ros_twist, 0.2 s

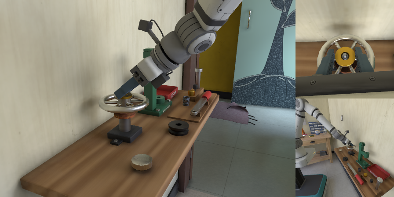R 698 -1 127, 69 33 -65, 43 -90 0, 41. Camera 214 382 314, 68 -66 -32, -69 -72 0

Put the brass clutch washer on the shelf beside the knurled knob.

twist: {linear: {x: 0.001, y: 0.000, z: 0.031}, angular: {x: 0.00, y: 0.00, z: 0.00}}
gripper: {position: 0.031}
